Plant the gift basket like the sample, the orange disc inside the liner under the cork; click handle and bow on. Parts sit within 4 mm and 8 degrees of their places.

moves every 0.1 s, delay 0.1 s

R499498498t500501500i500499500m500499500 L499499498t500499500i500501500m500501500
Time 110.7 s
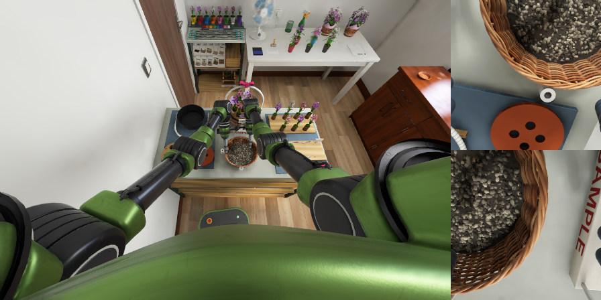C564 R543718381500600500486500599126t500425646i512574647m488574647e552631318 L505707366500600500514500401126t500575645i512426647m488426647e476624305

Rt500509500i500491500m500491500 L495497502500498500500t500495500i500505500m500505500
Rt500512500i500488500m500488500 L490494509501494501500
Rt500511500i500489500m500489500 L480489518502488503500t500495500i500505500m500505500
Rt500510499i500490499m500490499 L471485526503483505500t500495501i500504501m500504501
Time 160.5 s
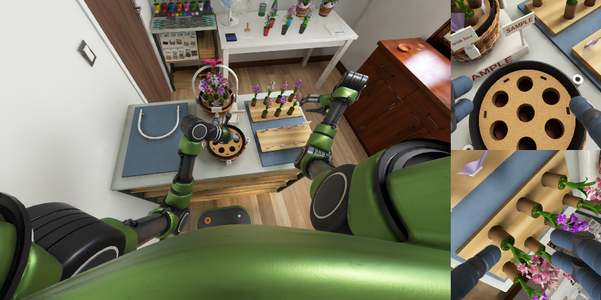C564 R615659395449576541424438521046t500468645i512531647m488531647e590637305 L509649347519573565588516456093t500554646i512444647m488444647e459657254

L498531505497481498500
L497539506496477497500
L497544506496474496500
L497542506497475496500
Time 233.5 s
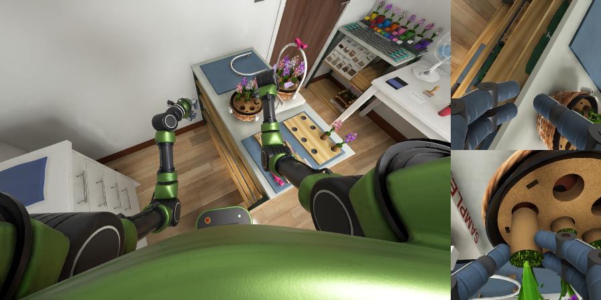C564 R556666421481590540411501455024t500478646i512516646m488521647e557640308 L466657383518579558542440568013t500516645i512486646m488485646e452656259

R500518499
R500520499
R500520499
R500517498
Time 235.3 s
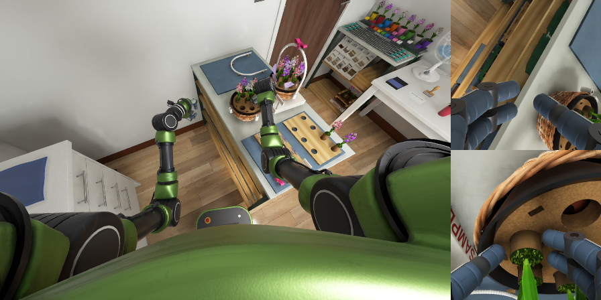C564 R556676422481590539411500455042t500470646i512527647m488529647e558641307 L466657383518579558542440568013t500516645i512486646m488485646e452656259

hold
R502495495i500502500 L500502496498500500500
R504489490i500501500 L500508491494500500500
R508482483 L500515484489500500500
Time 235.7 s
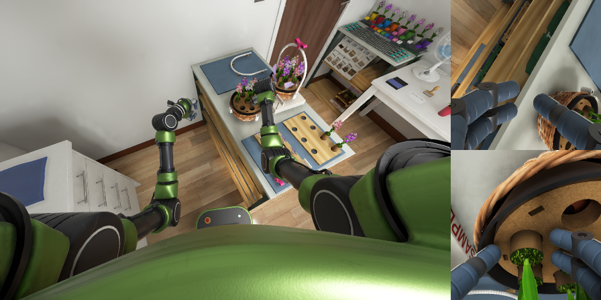C564 R556675421481590539411500455045t500468646i512531647m488531647e558642306 L466657383518580557542441569013t500516645i512486646m488485646e452656258

R510477478 L500520478484500499500
R515476471500499501500 L500521477483500499500
R521478464500499503500 L499518480485500500500
R521484465500498503500 L500513486489500500500
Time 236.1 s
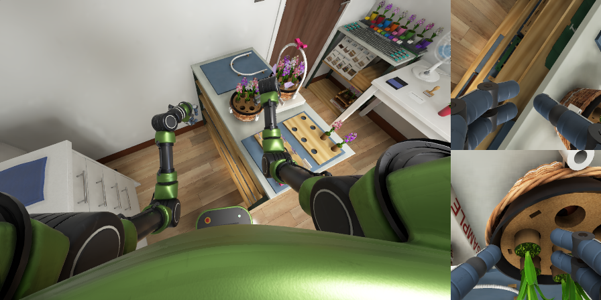C564 R560668413480590539411500455046t500468646i512531647m488531647e560646300 L466664376519588543542453578013t500516645i512486646m488485646e452656258

R514491477
R506496489 L500502496
hold
hold
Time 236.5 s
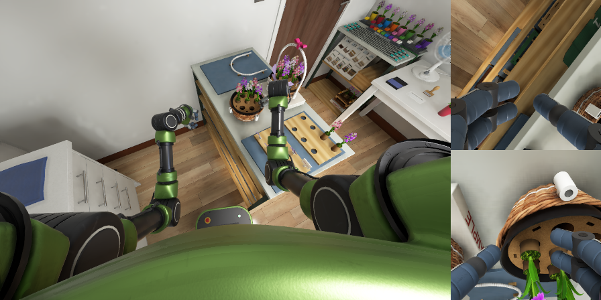C564 R565665406477589539411498454046t500468646i512531647m488531647e562648297 L466667373519591536542459581013t500516645i512486646m488485646e451656259

hold
R506499492500500501500t500505500i500496500m500495500
R512500482t500513500i500488500m500487500
R521501469500499502500i500488500
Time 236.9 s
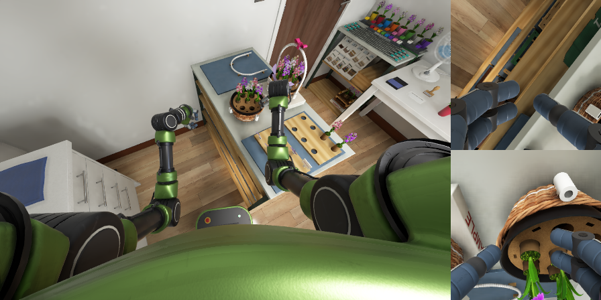C564 R566665405477589539411497454042t500470646i512529647m488529647e563649295 L466667373519591536542459581013t500516645i512486646m488485646e452656259

R528501459501498503500t500511500i500488500m500489500
R535501449501498504500t500504499i500497499m500496499
R540502442501498505500t500503500i500497500m500496500
R542502438500498505500t500503499i500498499m500497499
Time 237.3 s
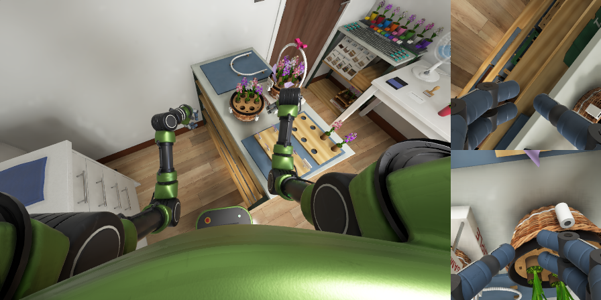C564 R576666391473588539412495452019t500482645i512518646m488517647e566654282 L466667373519591536542459581013t500516645i512486646m488485646e452656259

R542502437500498504500t500506498i500495499m500495498
R541502436500498504500t500501500i500499500m500498500
R540502436501498504500i500499500m500501500
R539503435501499504500i500500501m500502501
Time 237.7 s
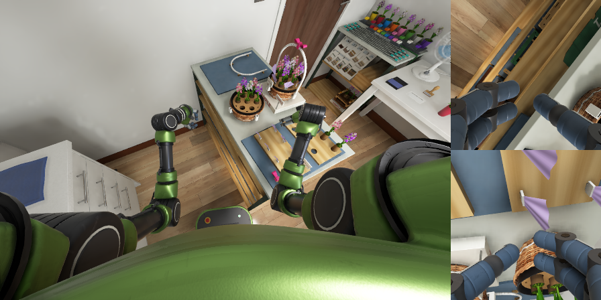C564 R591667371467586539414490450012t500485645i512515646m488514646e567657266 L466667373519591536542459581013t500516645i512486646m488485646e451656259

R538504435501499503500
R537506434501499503500
R535509434
R531514433501500501500
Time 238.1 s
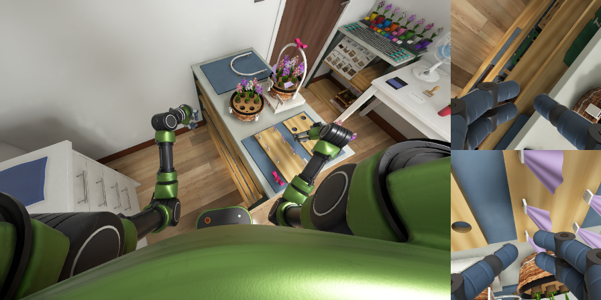C564 R604668349463584540415487449014t500484645i512515647m488515647e563659255 L466667373519591536542459581013t500516645i512486646m488485646e451656259

R527518434501501500500
R521519440501502498500
R516518448501503496500
R510514460501503495500
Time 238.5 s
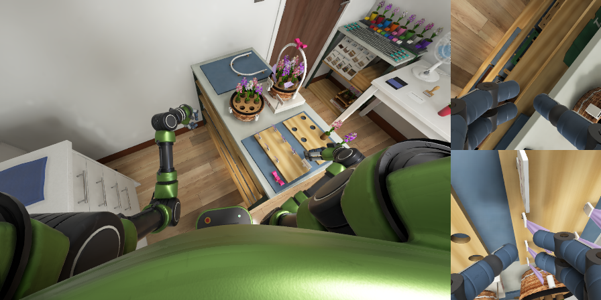C564 R614674328464583542414488450014t500484645i512515647m488515647e553658247 L466667374519591536542459581013t500516645i512486646m488485646e451656259

R506509471501503496500
R503505483500502497500
hold
hold
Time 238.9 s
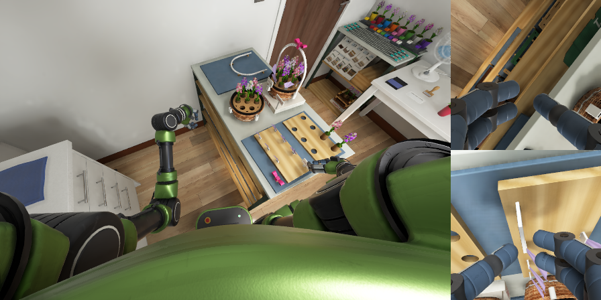C564 R616677318469584544412493452014t500484645i512515647m488515647e547657245 L466667374519591536542459581013t500516645i512486646m488485646e452656259

hold
hold
R498508503
R497516507
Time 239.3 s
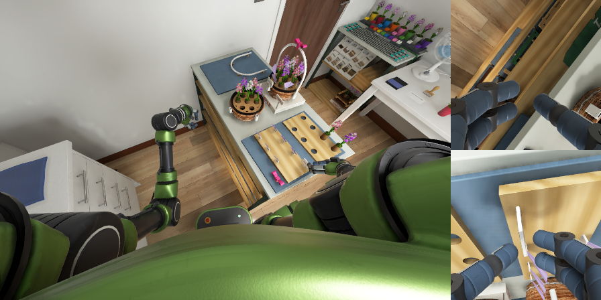C564 R616678318469585543412493452014t500484645i512515647m488515647e547657245 L466667374519591536542459581013t500516645i512486646m488485646e451656259

R495521510
R495519509
R496512506
hold
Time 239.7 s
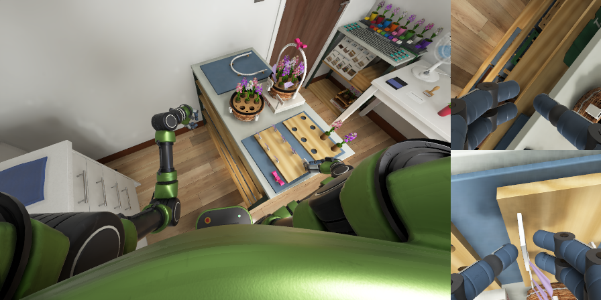C564 R615685322469585543412493452014t500484645i512515647m488515647e546657243 L466667374519591536542459581013t500516645i512486646m488485646e451656259

hold
hold
Rt500504500i500495500m500496500
Rt500505500m500495500
Ri500494500
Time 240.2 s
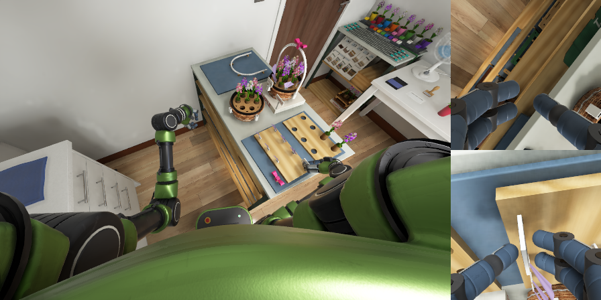C564 R615685322469585543412493452009t500486645i512513647m488513647e546657243 L466667374519591536542459581013t500516645i512486646m488485646e451656259

Rt500505500i500494500m500495500
Rt500505500i500494500m500495500
Rt500505500i500494500m500495500
Rt500501499i500498499m500499499
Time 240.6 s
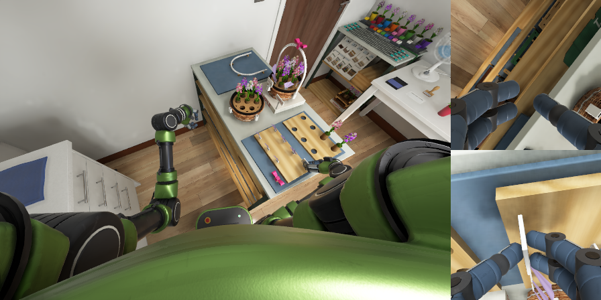C564 R615685322469585543412493452001t500490646i512508648m488509647e546657243 L466667374519591536542459581013t500516645i512486646m488485646e451656259

Rt500504498i500496498m500497498
Rt500507496i500494496m500495497
Rt500509496i500493497m500493498
R500498499m500494498
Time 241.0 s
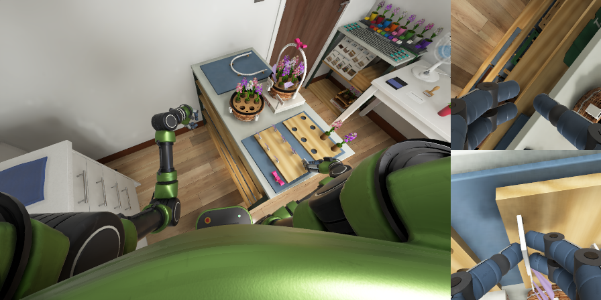C564 R615685322469585543412493452000t500491645i512507647m488509646e546657243 L466667374519591536542459581013t500516645i512486646m488485646e451656259

R500490499
R500481500
R500474505500499501500
R499472514500498502500
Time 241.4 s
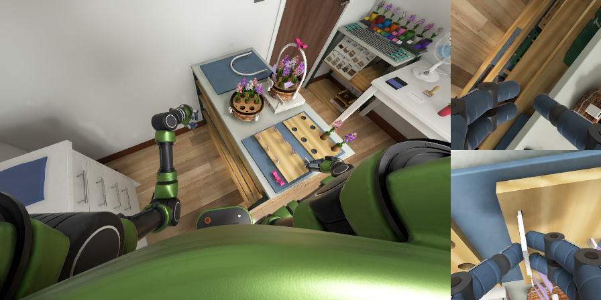C564 R615680322469585543412493452000t500491645i512507647m488508647e548657244 L466667374519591536542459581013t500516645i512486646m488485646e452656259

R496471530501497503500
R490470545501496503500
R481470557
R471471562500497502500
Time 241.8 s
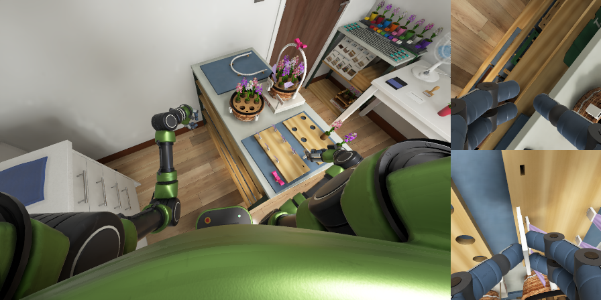C564 R611670336465584542415490449000t500491645i512507647m488508647e558658250 L466667374519591536542459581013t500516645i512486646m488485646e451656259

R462473563501498501500
R456475561501498501500
R451477558
R448479556
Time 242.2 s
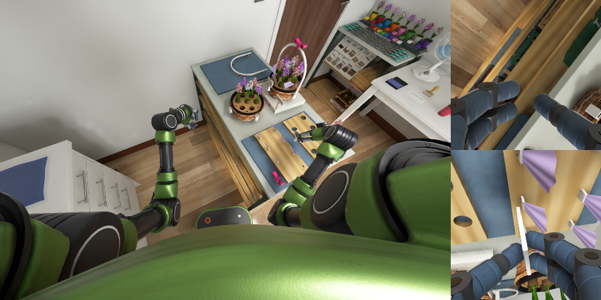C564 R595661359463583541416489447000t500491645i512507647m488508647e566658260 L466667373519591536542459581013t500516645i512486646m488485646e451656259

R444481554
R442483552
R439486549
R437488547
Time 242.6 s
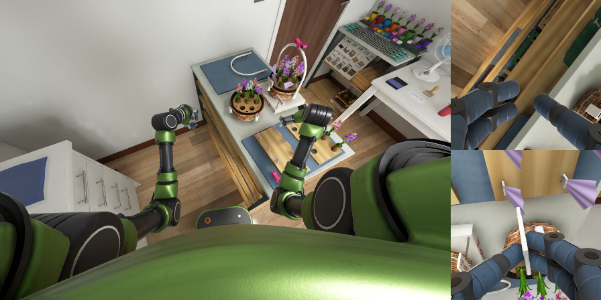C564 R578656375463583542416489447000t500491645i512507647m488508647e567656273 L466667373519591536542459581013t500516645i512486646m488485646e451656259

R435490544
R433491542500501500500
R432492540500502499500
R430494538500503499500
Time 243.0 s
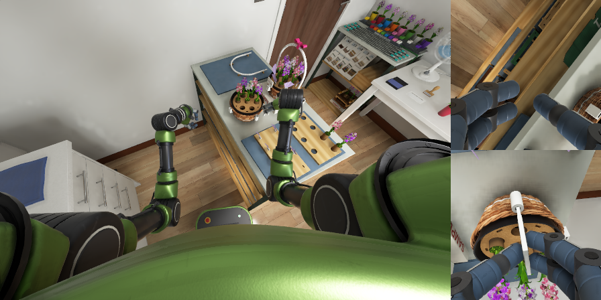C564 R555654390464583542415489448000t500491645i512507647m488508647e561653285 L466667373519591536542459581013t500516645i512486646m488485646e452656259

R429496536500503499500
R429497535501503499500
R430501533501504499500
R433506530501504498500
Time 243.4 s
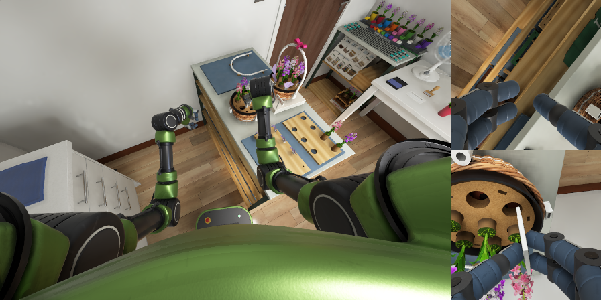C564 R528653403467584543413491452000t500491645i512507647m488508647e552647296 L466667373519591536542459581013t500516645i512486646m488485646e452656259

R445515524500504498500
R460522517500503498500
R478525509
R491523503
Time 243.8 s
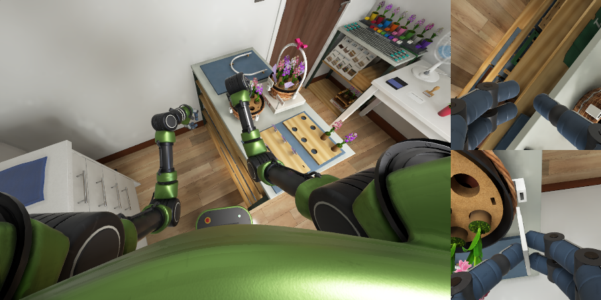C564 R515660409471585544411493455000t500491645i512507647m488508647e544643301 L466667373519591536542459581013t500516645i512486646m488485646e452656258

R499515499
hold
R501502499
R500500499500501500500
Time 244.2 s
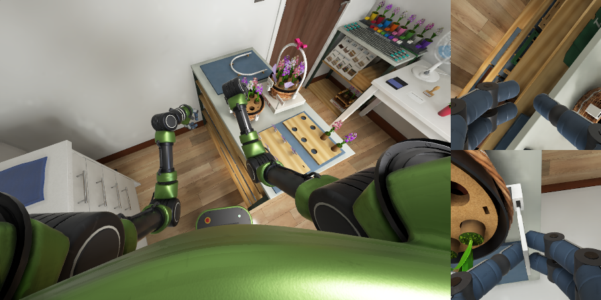C564 R514664409471585544411493455000t500491645i512507647m488508647e544644300 L466667373519591536542459581013t500516645i512486646m488485646e452656259

hold
hold
hold
R501501497
R501502496
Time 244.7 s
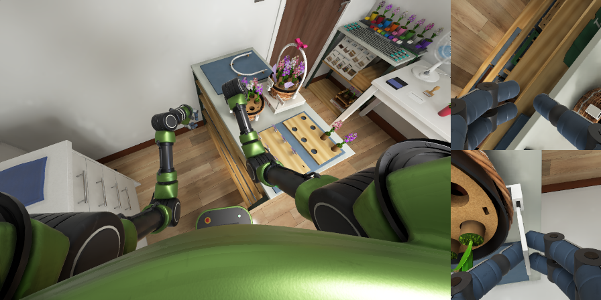C564 R514664409471585545411493456000t500491645i512507647m488508647e544644300 L466667373519591536542459581013t500516645i512486646m488485646e452656259

R500503496
R499502499m500493497
R499502501
R499503502
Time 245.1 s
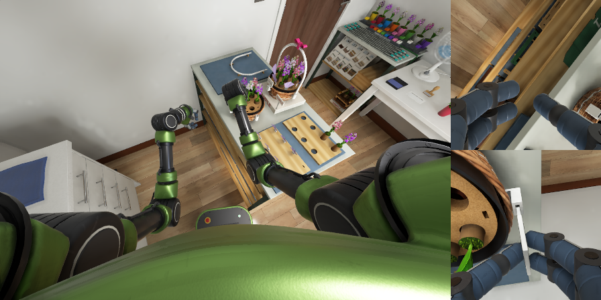C564 R514665409471585545411493456000t500491645i512507647m488508646e544644299 L466667373519591536542459581013t500516645i512486646m488485646e452656259

R499504502
R500503501
R500502500
hold
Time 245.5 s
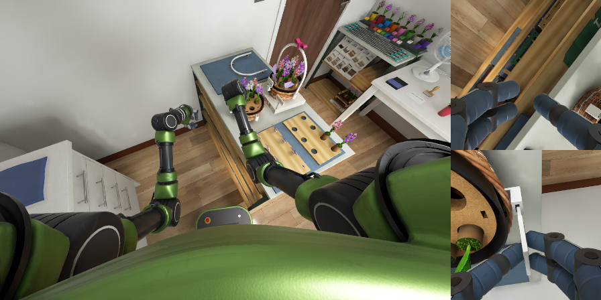C564 R514666410471585545411493456000t500491645i512507647m488508646e544644300 L466667373519591536542459581013t500516645i512486646m488485646e452656259

hold
R500499499
R500496499
hold
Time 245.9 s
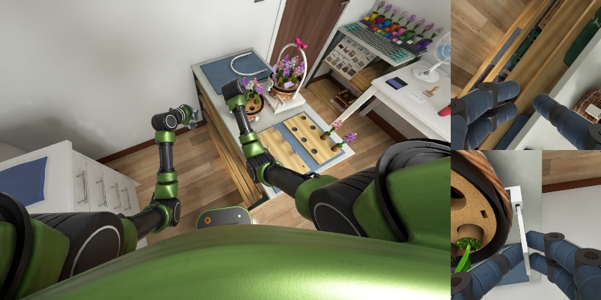C564 R514666410471585545411493456000t500491645i512507647m488508646e544644300 L466667373519591536542459581013t500516645i512486646m488485646e452656259

hold
hold
hold
hold
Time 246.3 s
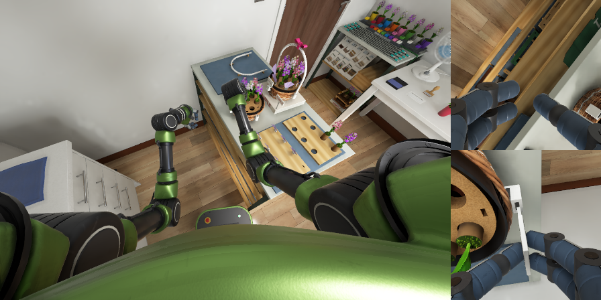C564 R514665410471585545411493456000t500491645i512507647m488508646e544644300 L466667373519591536542459581013t500516645i512486646m488485646e452656259

R502498497
R504498495
hold
R502500498
R500502501
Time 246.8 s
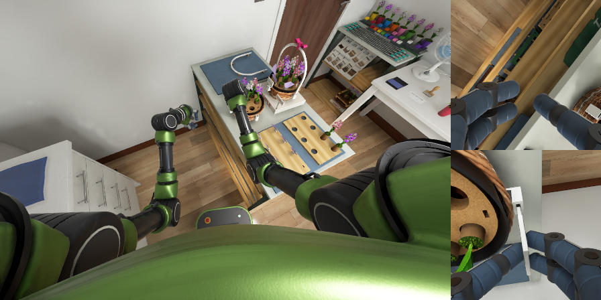C564 R515665409471585545411493456000t500491645i512507647m488508646e544644299 L466667373519591536542459581013t500516645i512486646m488485646e452656259

R499503502
R498504502
R499503501
hold
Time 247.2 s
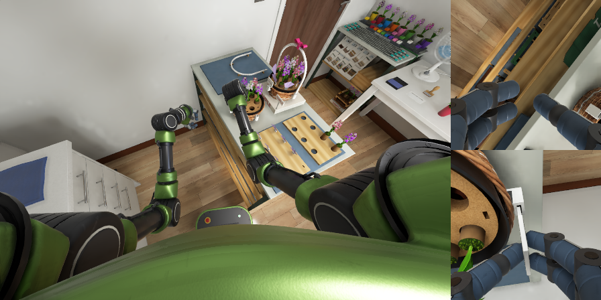C564 R514666410471585545411493456000t500491645i512507647m488508646e544644300 L466667373519591536542459581013t500516645i512486646m488485646e452656259

hold
R500499499
R500496499
hold
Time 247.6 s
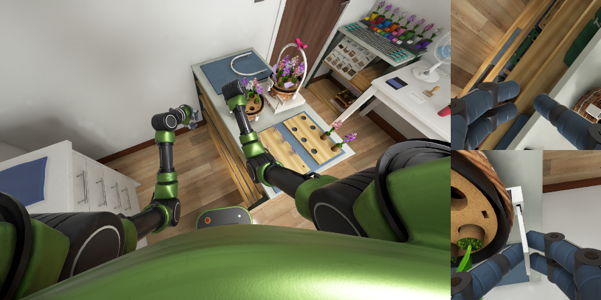C564 R514666410471585545411493456000t500491645i512507647m488508646e544644300 L466667373519591536542459581013t500516645i512486646m488485646e452656259

R500496499
hold
hold
hold
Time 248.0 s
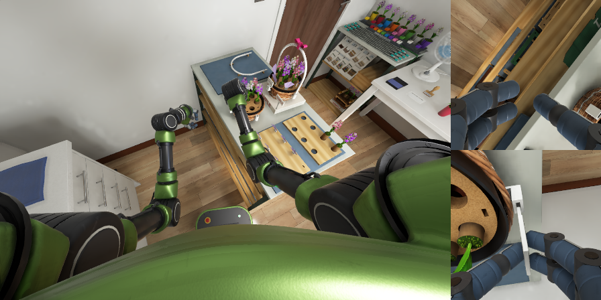C564 R514665410471585545411493456000t500491645i512507647m488508646e544644300 L466667373519591536542459581013t500516645i512486646m488485646e452656259

hold
R501499499500499501500
R502499498501498502500
R503500498501497503500
R502500498501497503500
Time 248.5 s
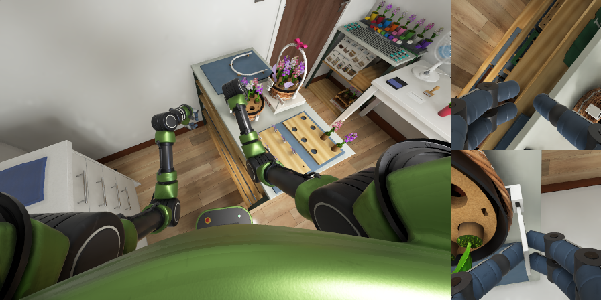C564 R514665409469584544411492454000t500491645i512507647m488508646e545644299 L466667373519591536542459581013t500516645i512486646m488485646e452656259

hold
R501499499
hold
hold
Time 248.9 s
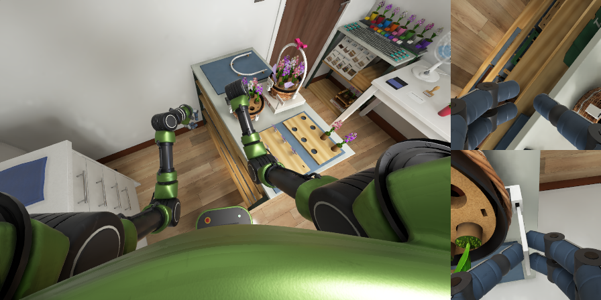C564 R515665409467583544413490452000t500491645i512507647m488508646e545645299 L466667373519591536542459581013t500516645i512486646m488485646e452656259

R501499497
R501500496
R501502498t500507497i500492496
R500503500
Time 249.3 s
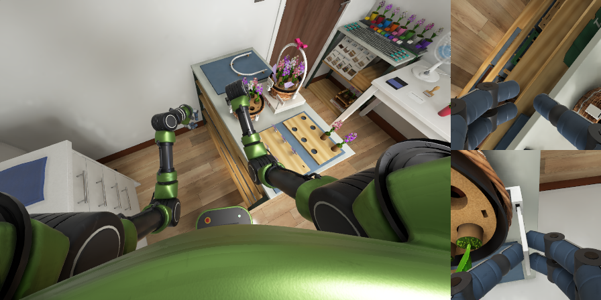C564 R515665409467583544413490452000t500491645i512507647m488508646e546645298 L466667373519591536542459581013t500516645i512486646m488485646e452656259

R499504502
R499503501
hold
hold
